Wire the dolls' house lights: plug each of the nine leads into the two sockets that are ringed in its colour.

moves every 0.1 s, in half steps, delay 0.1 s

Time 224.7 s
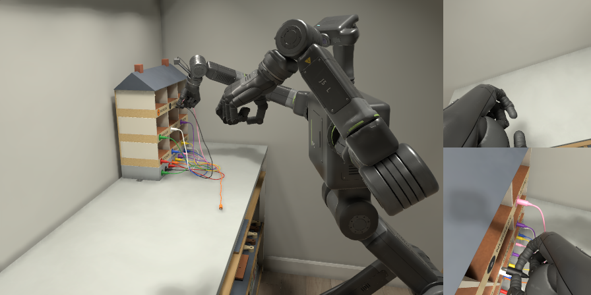C517 R454578655446583482522534591000t518535606i518556608m507546562r490544555l477542550e546557656 L512547451500596529600500499010t517471606i518435608m506457574r490460566l479461559e575556395

hold
R493494500501500503500
R485492503500498507500
R481494505
R484498504
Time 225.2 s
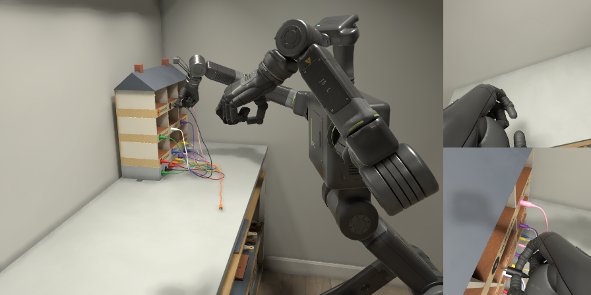C517 R451578655444581482520535592001t518535606i519556608m507546562r490544555l477542550e546557656 L512547451500596529600500499010t517471606i518435608m506457574r490460566l479461559e575556395

R485498503
R487498502
R494498503
Rt502515492i504485490m500499501
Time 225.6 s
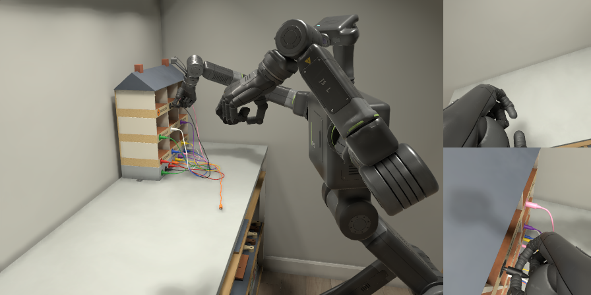C517 R449578656444581482520535592001t518535606i518556608m507546562r490544555l477542550e544557655 L512547451500596529600500499010t517471606i518435608m506457574r490460566l479461559e575556395

Rt502518490i504483488
Rt503520487i505481485
Rt503523485i505478483
Rt504525483i506477481
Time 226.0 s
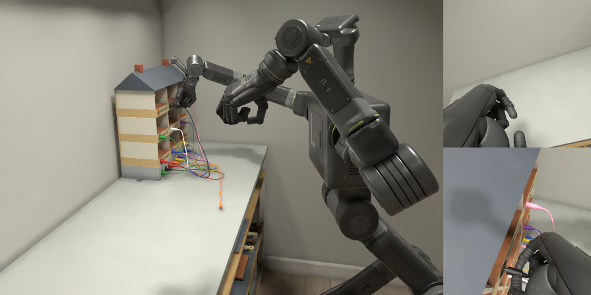C517 R449578656444581482520535592000t517536606i519556608m507545563r490544555l477542550e544557655 L512547451500596529600500499010t517471606i518435608m506457574r490460566l479461559e575556395

R497496498500502500500t504526481i506476479
R495496497501506503500
R490496497501506503500
R489494496501506505500
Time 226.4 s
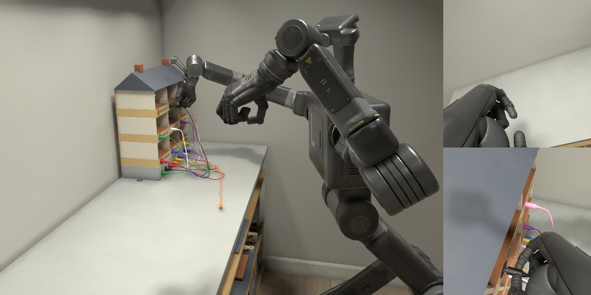C517 R449577656443581484523534591000t517536606i518557608m507545563r490544555l477542550e543557654 L512547451500596529600500499010t517471606i518435608m506457574r490460566l479461559e575556395

R486494496501506503500
R483494497
R480494498500502500500e484488488
R480494498
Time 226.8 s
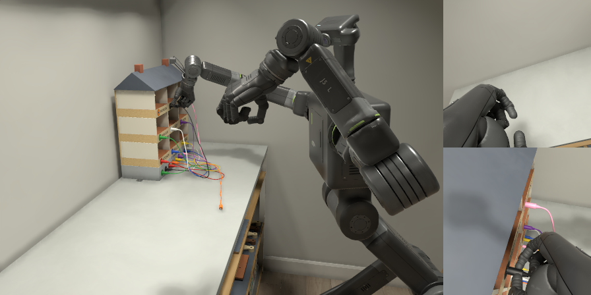C517 R447577656442580486526534590000t516537606i518557608m507545563r490544555l477542550e541556653 L513547451500596529600501498010t517471606i518435608m506457574r490460566l479461559e574557396

R482494499
Rt506524483
R484494500501500503500
hold
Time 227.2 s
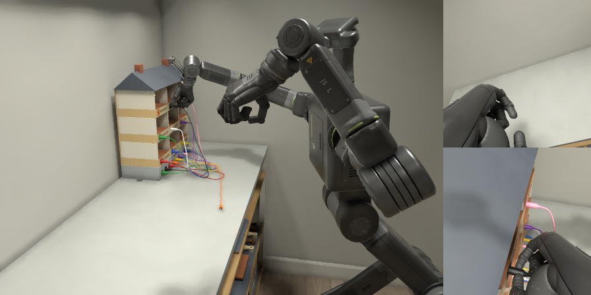C517 R447577656442580486526534590000t515537605i518558608m507545563r490544555l477542550e541556652 L513547451500596529600501498010t517471606i518435608m506457574r490460566l479461559e573557396

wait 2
R487494499t506523484i506475480
R496496500500498500500t503512493i503486492
R503498499498500499500t500499500i500499500
R504498498i500501500
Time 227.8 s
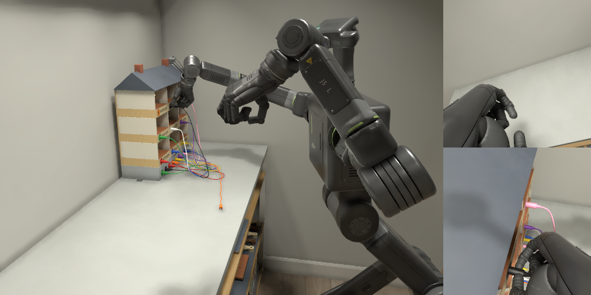C517 R447577656442580486526535590000t515537605i518557609m507545563r490544555l477542550e541556653 L513547451500596529600500499010t517471606i518435608m506457574r490460566l479461559e573557396

R504494498t500498500i500502500
R513480501t500498500i500502500
R530466501502496501500t500497500i500503500
R556460491504488500500t501494501i499506499m500499505r500499502l501498502
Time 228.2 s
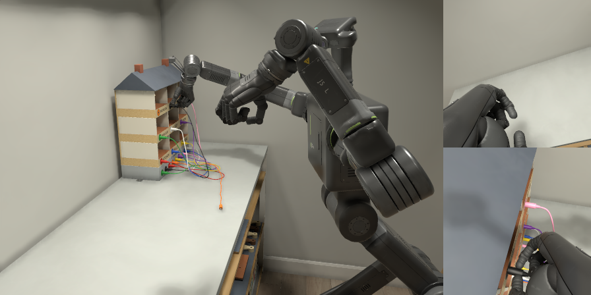C517 R448575656442580486527535590003t515534605i518560609m507545563r490544555l477542550e543555654 L512547451500596529600500499010t517471606i518435608m506457574r490460566l479461559e573557396

R578464476510480499500i499505499m500499506r500498506l501498505
R596470461515470497500m500500506r500498504l501497505e573502542
R608478449517462498500t501499500m499500506r500498506l501499505e581504540
R608490437517456498500m499500505r500499505l501499504e584512539
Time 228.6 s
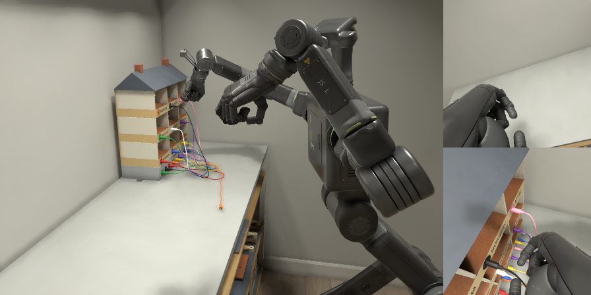C517 R467568649445582483509526596011t516529606i517566608m506544570r490541561l479539556e556555662 L512547451500596529600500498010t517471606i518435608m506457574r490460566l479461559e574557396

R601508424516452500500i500499500r500499505l500500503e577516531
R579530411513448501500i500499500m500500502r500500502l500500502
R560552403511444502500r500500501
R538568402508444502500
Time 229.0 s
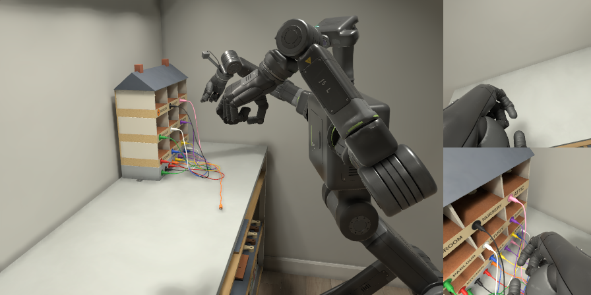C517 R484573632452583474475516596010t517529606i517565608m506543574r490540566l479539559e570559667 L513547451500596529600500499010t517471606i518435608m506457574r490460566l479461559e574557396

R527576400504446505500
R520578401502448504500
R520578401502448504500
R520578401502446504500
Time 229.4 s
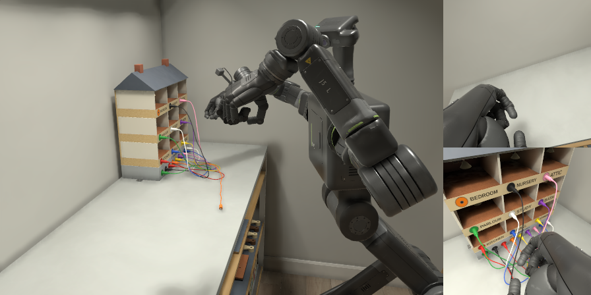C517 R489589612461583461443511581010t517529606i517565608m506543574r490540566l479539559e574563668 L512547451500596529600500499010t517471606i518435608m506457574r490460566l479461559e574557396

R521578399503446506500
R520578401503448506500
R518578400504448505500e467516493
R517576402504448505500e459516490
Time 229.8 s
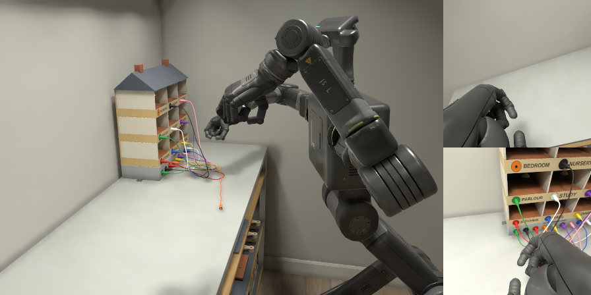C517 R494604591474583451417506555010t517529606i517565608m506543574r490540566l479539559e571566667 L512547451500596529600500499010t517471606i518435608m506457574r490460566l479461559e574557396

R517576402503450506500e449520484
R519580403501450505500
R518582404502452504500
R515584418502460504500
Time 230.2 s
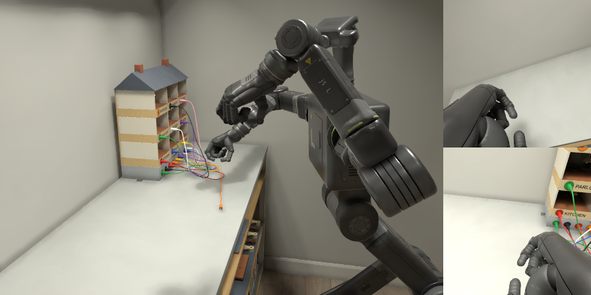C517 R499620572489584447403502524010t517529606i517565608m506543574r490540566l479539559e560571663 L512547451500596529600500499010t517471606i518435608m506457574r490460566l479461559e574557396

R511586433502468504500
R505580455501480503500
R502566473
R502540489500498500500e485518489
